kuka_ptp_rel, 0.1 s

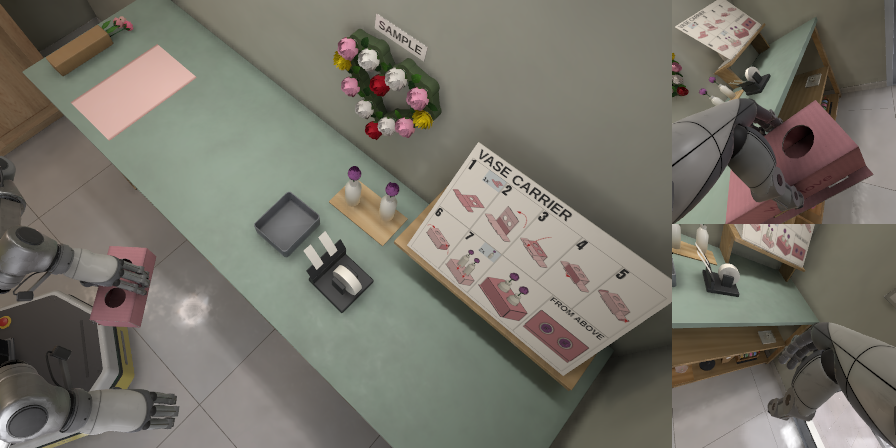R joints 34 55 -25 113 34 -93 61, 655 -388 1015, 0 0 -100, 93 -38 0, 55, tips 13 15 134, 25 87 135, 7 87 135, -11 87 131. L joints 43 12 -57 103 13 -86 53, 594 -89 902, 4 -1 -100, -93 37 -4, 88, tips 10 2 133, 25 -102 136, 7 -102 135, -10 -102 131. Torso joints 760. Base. Camera 978 -530 1930, 14 38 -91, 94 -33 0

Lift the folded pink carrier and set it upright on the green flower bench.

R: PTP_REL {A1 -0.06, A2 0.06, A3 0.07, A4 0.26, A5 0.00, A6 -0.13, A7 0.09}
L: PTP_REL {A1 -0.05, A2 0.04, A3 -0.01, A4 0.24, A5 -0.08, A6 -0.13, A7 0.04}
L: GRIP(73.8)
SET_base({forward 14.4, left -10.2, turn_left 2.08})
